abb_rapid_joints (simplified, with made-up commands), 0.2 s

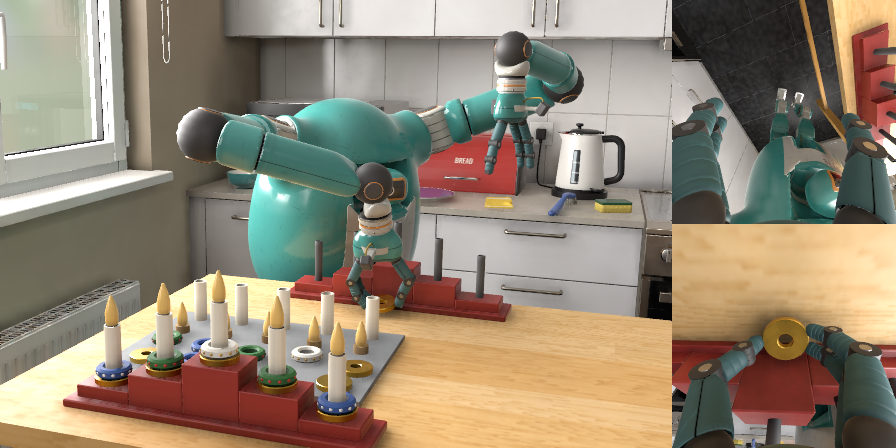R joints 90 78 -85 118 -73 67 17, 374 -203 27, -13 24 -96, -80 -59 -4, 45, tips 0 -31 146, 12 31 147, -12 31 147. L joints 111 69 -62 117 -62 101 -1, 350 155 251, 1 0 -100, 19 -98 0, 126, tips 0 75 145, 12 -74 147, -12 -74 147. Torso joints 475. Base. Camera 1485 -1167 467, -78 60 -20, 61 79 1
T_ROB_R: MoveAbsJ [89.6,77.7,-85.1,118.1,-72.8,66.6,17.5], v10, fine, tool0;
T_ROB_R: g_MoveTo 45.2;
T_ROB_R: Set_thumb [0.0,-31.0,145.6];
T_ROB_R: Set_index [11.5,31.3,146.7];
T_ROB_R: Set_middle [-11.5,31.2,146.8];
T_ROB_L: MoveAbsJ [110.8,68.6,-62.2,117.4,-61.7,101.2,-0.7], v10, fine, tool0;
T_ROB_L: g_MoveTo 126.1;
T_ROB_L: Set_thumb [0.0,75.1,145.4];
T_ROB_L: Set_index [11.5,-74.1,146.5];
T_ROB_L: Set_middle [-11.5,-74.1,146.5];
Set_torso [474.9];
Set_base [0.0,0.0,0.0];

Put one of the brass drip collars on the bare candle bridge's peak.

T_ROB_R: MoveAbsJ [90.1,78.0,-84.7,117.9,-72.0,67.3,17.2], v40, fine, tool0;
T_ROB_R: g_MoveTo 30.3;
T_ROB_R: Set_thumb [0.0,-24.3,144.7];
T_ROB_R: Set_index [11.5,27.5,146.2];
T_ROB_R: Set_middle [-11.5,24.7,145.9];
Set_base [0.0,0.2,0.0];
